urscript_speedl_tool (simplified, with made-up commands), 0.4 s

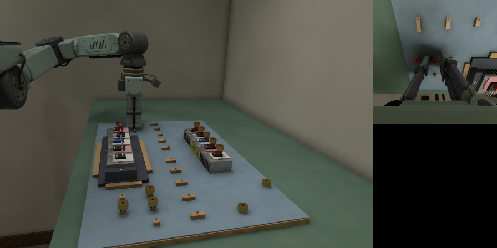R -161 251 826, -1 100 0, 26 0 -97, 24. Base. Camera 292, 1 29 96, 100 -5 0

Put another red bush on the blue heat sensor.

speedl(in_tool([-0.001, -0.002, 0.003, 0.00, 0.00, 0.00]), a=5)
rq_move(238)
set_base([0.000, 0.000, 0.000])
